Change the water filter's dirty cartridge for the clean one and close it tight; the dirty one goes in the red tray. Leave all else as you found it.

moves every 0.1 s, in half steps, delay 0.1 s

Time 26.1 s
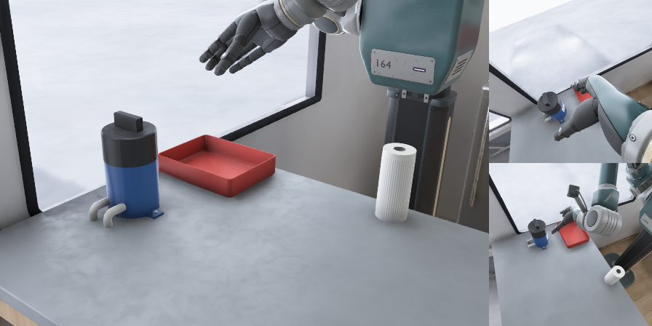C524 R494557476431568476476511597096t515488623i521606624m504606625r487607622l472604602e514487531

R504500501
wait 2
R502500500e497498496
Re497494492
hold
Re497492492
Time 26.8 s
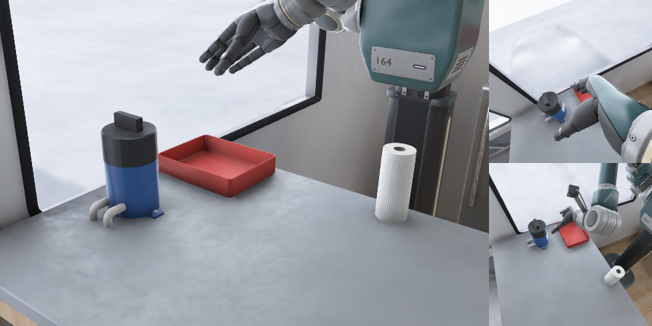C524 R493557476431568475476511597096t515488623i521606624m504606625r487607622l472604602e514486531

Re496488490
Re496486488
Re496488488
Re496486487
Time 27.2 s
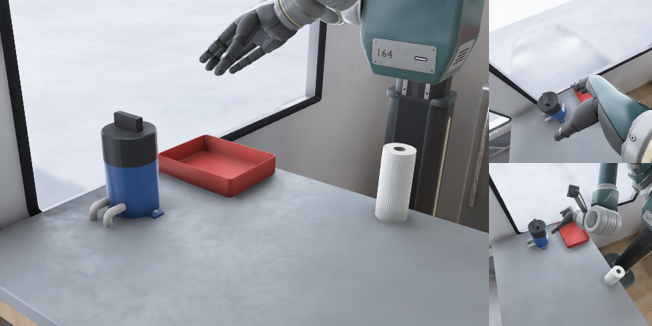C524 R493557476431568476476511597096t515488623i521606624m504606625r487607622l472604602e513483529

Re495484485
Re495484485
Re495484483
Re495482483
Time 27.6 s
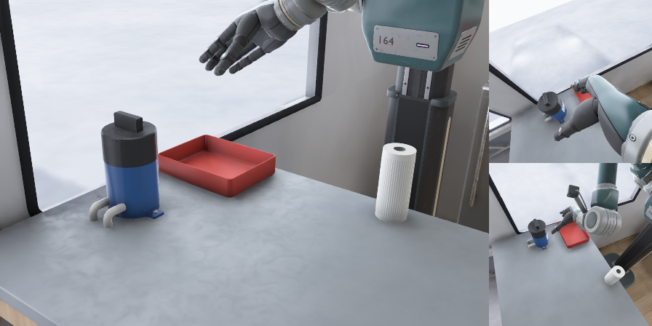C524 R493557476431568476476511597096t515488623i521606624m504606625r487607622l472604602e513479526

Re495482481
Re495482481
Re497482480
R504502499e497484480
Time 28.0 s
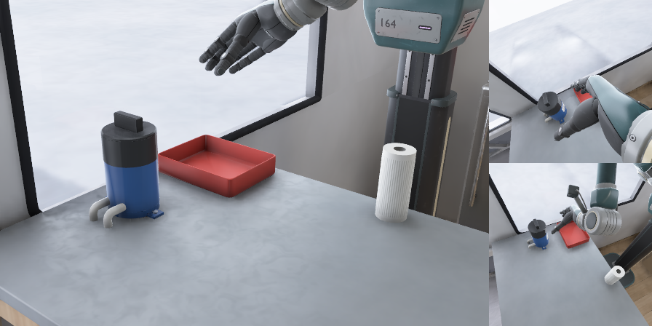C524 R493557476431568476476511597096t515488623i521606624m504606625r487607622l472604602e512475522

Re497486480
Re495486483
Re495486483
Re497484482
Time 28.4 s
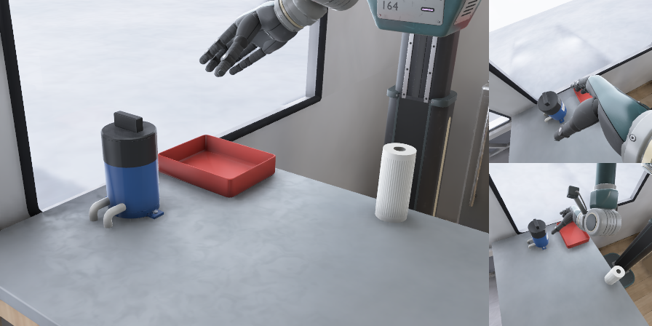C524 R493557476431568475476511597096t515488623i521606624m504606625r487607622l472604602e511471518

Re497484482
Re497486482
Re497488482
Re499488482
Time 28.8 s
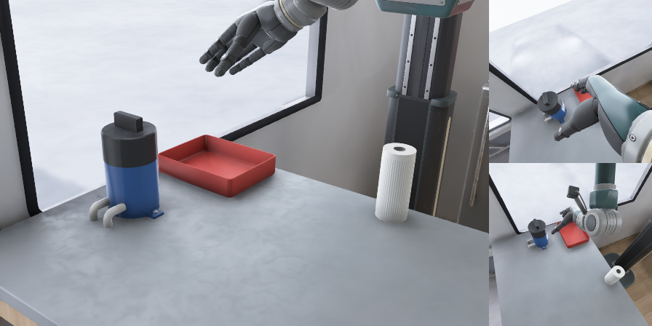C524 R493557476431568475476511597096t515488623i521606624m504606625r487607622l472604602e511468514

Re499488484
Re499490484
Re499490484
Re499490484
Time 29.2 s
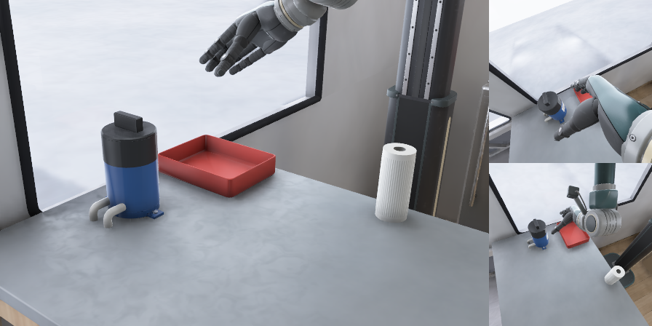C524 R493557476431568475476511597096t515488623i521606624m504606625r487607622l472604602e511465511

Re500490486
Re500492486
Re500492486
Re502490486
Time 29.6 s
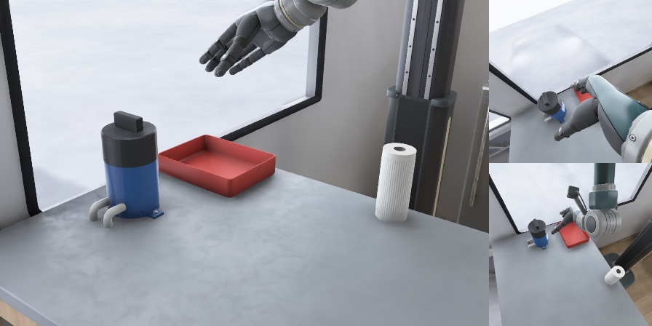C524 R493557476431568475476511597096t515488623i521606624m504606625r487607622l472604602e511462508

R504498501e502490486
Re500494490
Re501496492
Re501496494
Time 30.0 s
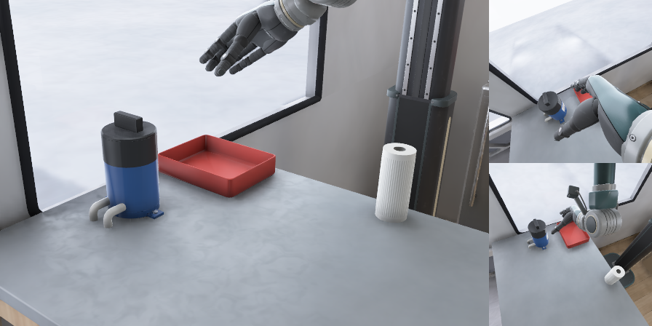C524 R494557476431568475476511597096t515488623i521606624m504606625r487607622l472604602e511461506

Re501496494
hold
Re501498496
hold
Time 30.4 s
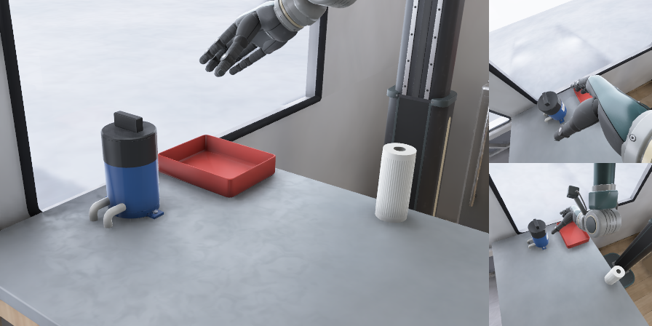C524 R494557476431568475476511597096t515488623i521606624m504606625r487607622l472604602e511460505

Re502498498
Re500500498
hold
hold
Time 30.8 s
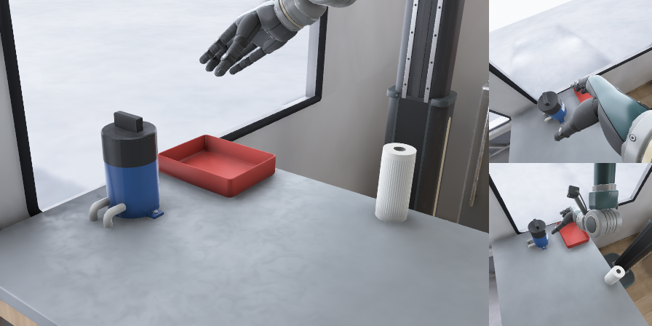C524 R494557476431568475476511596096t515488623i521606624m504606625r487607622l472604602e511459504

hold
hold
B500503500
B502513500
R504496499 B504527500
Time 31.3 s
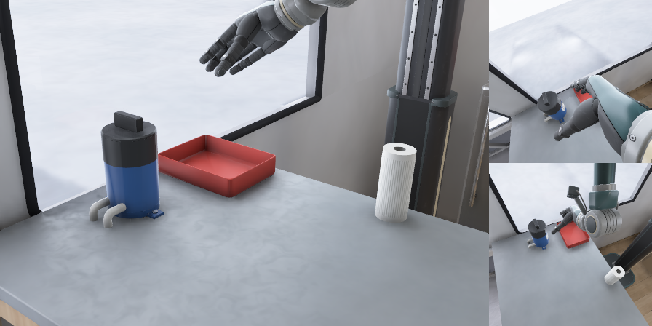C524 R494557476431568475476511596096t515488623i521606624m504606625r487607622l472604602e513459503

B506540501
B507548501
B507550501
B506546501
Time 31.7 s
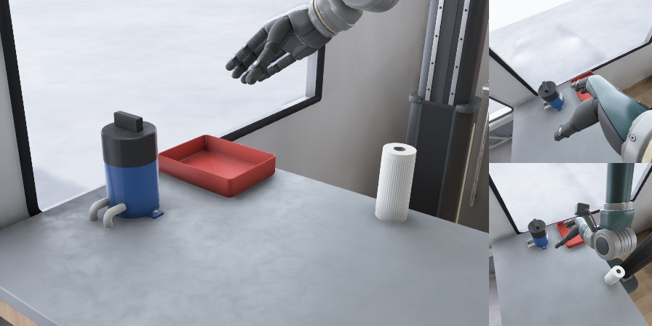C524 R510557460431568475476510596096t515488623i521606624m504606625r487607622l472604602e527459489

B505536501
B503522500
B501508500
hold
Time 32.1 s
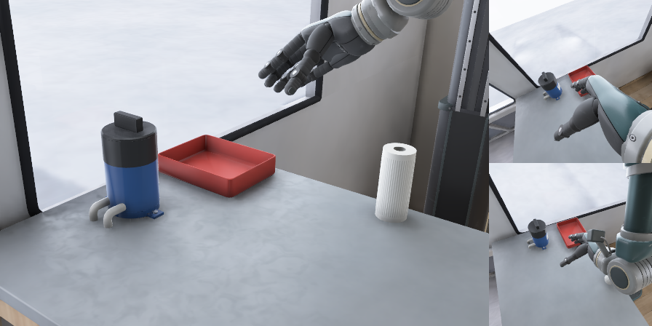C524 R518557452431568475476510596096t515488623i521606624m504606625r487607622l472604602e535459481

hold
hold
hold
hold
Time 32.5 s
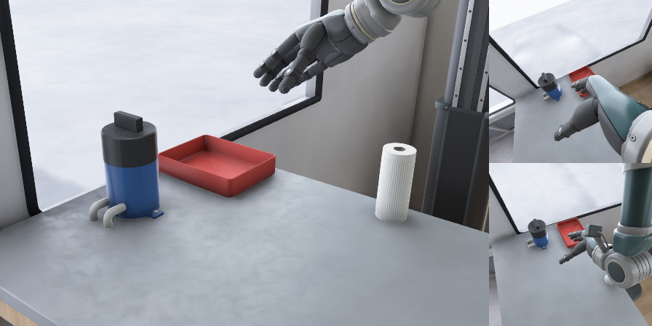C524 R516557454431568475476511596096t515488623i521606624m504606625r487607622l472604602e534459482

hold
hold
hold
hold
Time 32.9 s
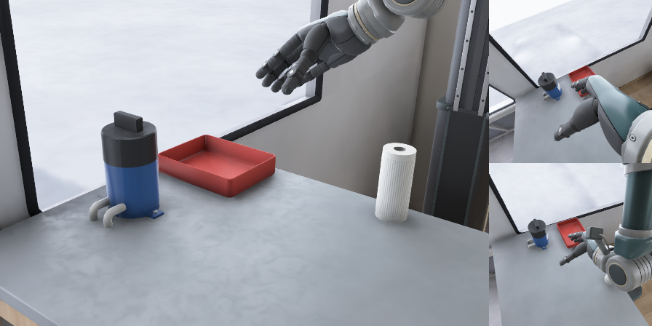C524 R517557453431568475476511596096t515488623i521606624m504606625r487607622l472604602e534459482

hold
Rt500496499i500505498m500502499r500501500
Rt500488495i500514493m500509495r500506497l500502498
Rt499482489i500520487m500517489r500512493l499509494
Rt499481486i500518486m500518487r500519486l499513490
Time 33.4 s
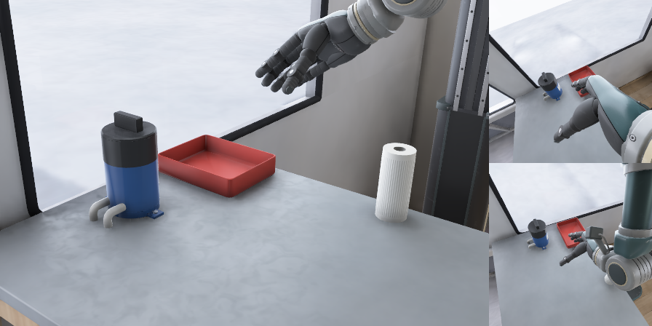C524 R517557453431568475476511596096t515480620i521614621m504612622r487610620l472605602e534459482

Rt500487489i500512490m500511491r500514489l497519483
Rt499494494i500506494m500508493l498513487
Rt498498497i500502497r500506495
Rl500503496
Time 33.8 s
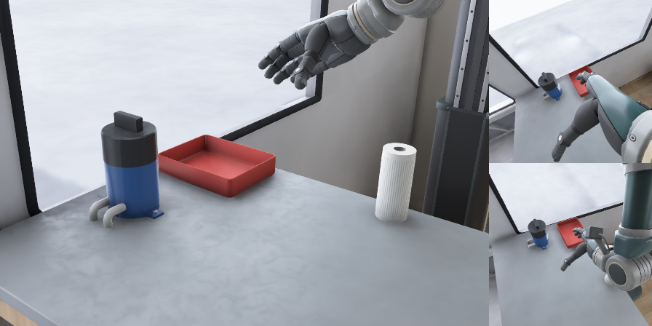C524 R517557453431568475476511596096t514464608i521630608m504628610r487627608l470623586e534459482

R502502500498502498500t502503502i500493505m500496503r500497503l502496504
R493508493488510490500t502508507i500489509m500490508r500492506l502495505e463520520
R482518487476520480500t502509508i500499500m500499500r500495504l501497503e428536544
R466526481464530469500t501513508i500495502m500497501r500496503l500499501e400560571
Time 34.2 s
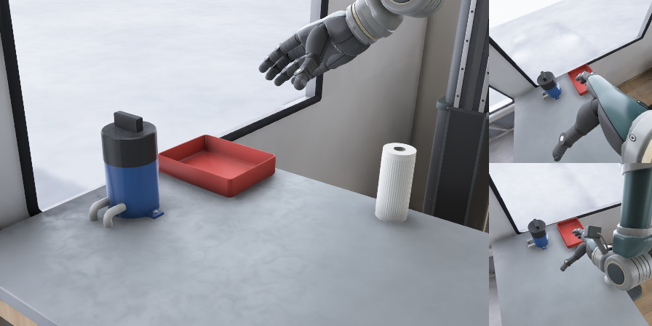C524 R516558452434570474481518597096t514469611i521622614m504623614r487624610l472618592e527462486

R460532476455538461500t501500500i500496503m500497503r500496503l500499501e397572588
R451534472448546456500t500498499i500498503m500497504r500496503e414558591
R452534466443550453500t500497499i500499502m500497504
R457530461443550449500t500501500i500499501m500497502
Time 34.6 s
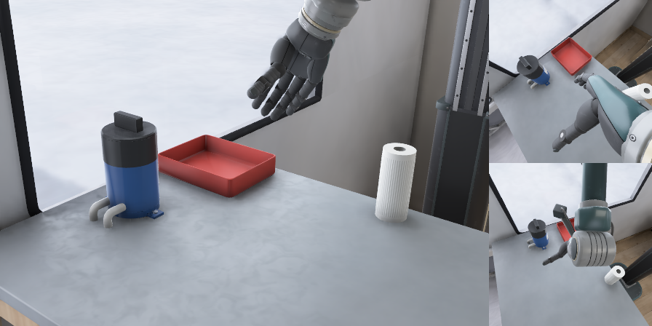C524 R506566446447578467520549585096t515473614i521620615m504622616r487620613l472615594e508475505

R461530462442550447500t500503502i500497502m500498501
R463532464440552447500t500515506i500490504m500494502
R466534467440554445500t500500501i500499500m500499500
R470534468438554447500t500497499i500503499m500501500
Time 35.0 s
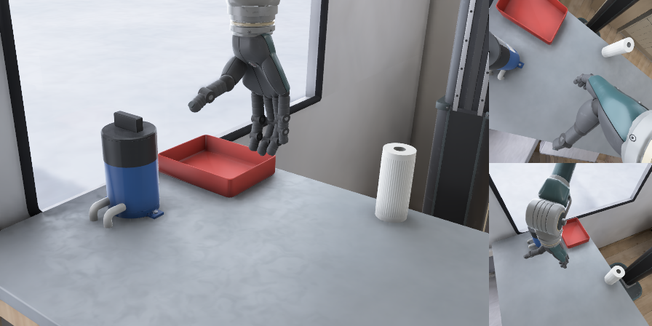C524 R498573437462579452568559543096t515481618i521613618m504617618r487619614l472615594e500487522

R471532470439556451500t500493497i500505498
R469530475440562455500
R468528481443566461500
R466526490448572466500
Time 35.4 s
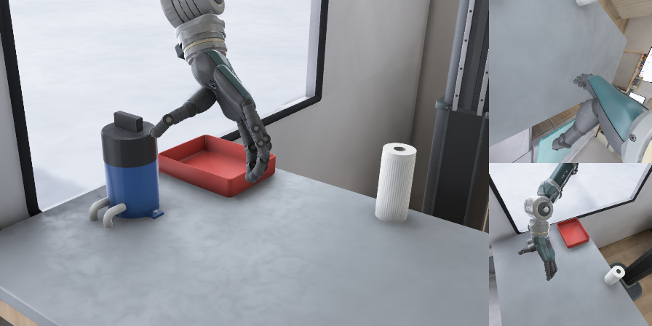C524 R491580431462567436592536483096t515475616i521618616m504619618r487619614l472615594e500503537

R465524496454576469500
R466520502461578472500
R470514505463580474500
R475506508465580473500e521546517
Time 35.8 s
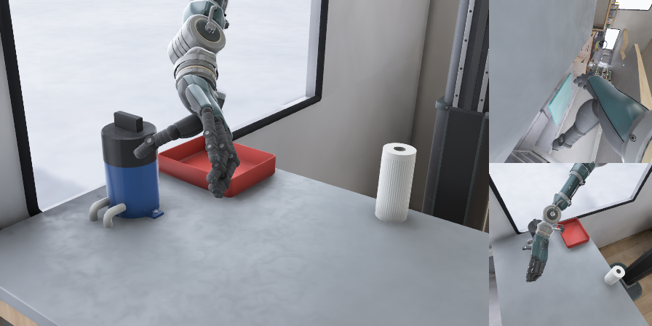C524 R481585431441558444570503429096t515475616i521618616m504619618r487619614l472615594e504514544

R482502511467580473500e526548510
R485496517467580473500e529548503
R487488520463580474500e532548497
R488482524462580476500
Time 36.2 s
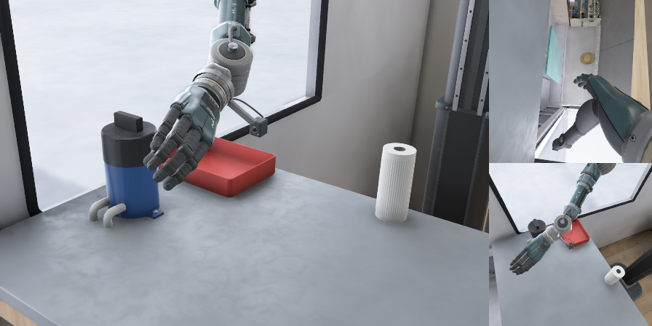C524 R475585435427561470517473405096t515475616i521618616m504619618r487619614l472615594e509524546

R489478528462578476500
R490478534460578478500
R489476540460578480500e534536474
R488478547462578478500
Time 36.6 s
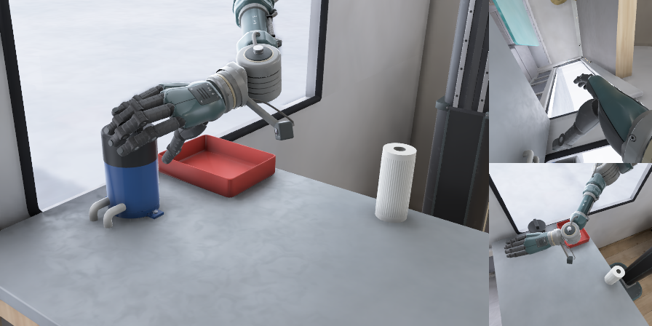C524 R470581443428569494458449425096t515475616i521618616m504619618r487619614l472615594e516533543

R487480553464578478500
R488482559465580475500
R486484563467580473500
R485484565468578469500e513504469
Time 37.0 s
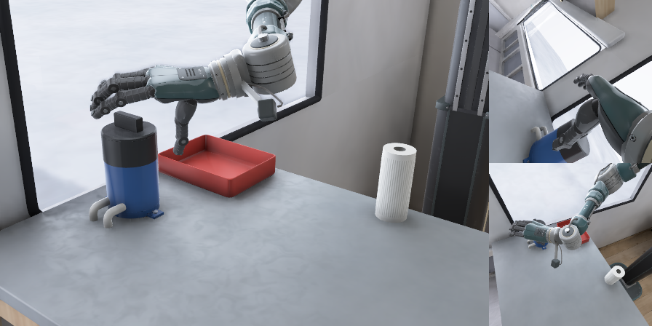C524 R466577456443581512419447476096t515475616i521618616m504619618r487619614l472615594e522538538

R483484566470576465500e504496473
R481478566467574461500e498492478
R482478562466570457500e495490483
R486474551469558459500
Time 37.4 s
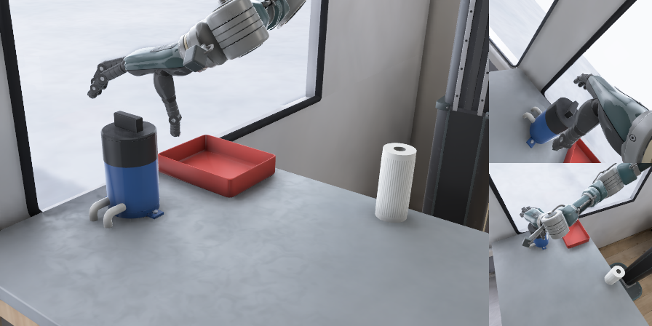C524 R462574471476596514411472536096t515475616i521618616m504619618r487619614l472615594e522537535

R490474540472546464500
R494480527477532473500
R499486516485520482500
R501492508495510493500
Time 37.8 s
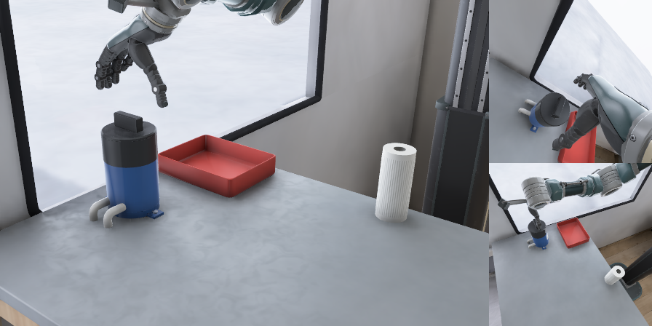C524 R460570478502600498423503564096t515475616i521618616m504619618r487619614l472615594e521535534

R502496502500504498500
R504498499
hold
hold
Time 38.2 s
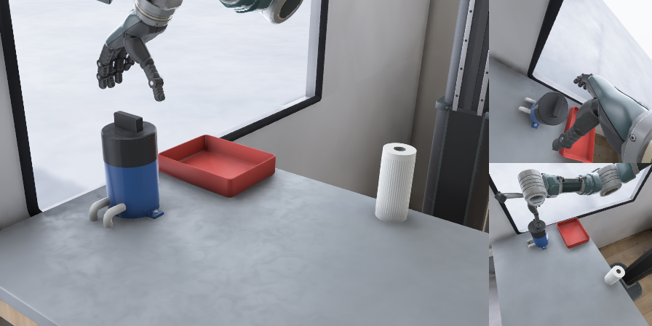C524 R460569479504600497426505567096t515475616i521618616m504619618r487619614l472615594e521535534

hold
R504498501
R506496501
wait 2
R502502502498504500500t500501500m500499500l500499501
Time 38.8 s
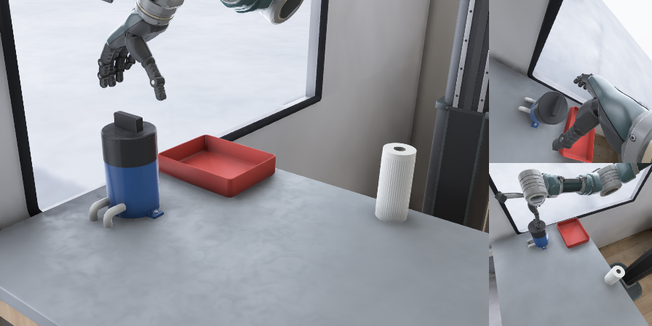C524 R460569479504600497426505567096t515475616i521618616m504619618r487619614l472615594e521535534

R500518502496524499500t500505503i500496503m500495503r500496503l500495504
R500534500494548499500
R500542498491568497500i500495503m500496503r500496503l500495504
R500544500489582498500t500502501i500494503m500496503r500495503l500495503
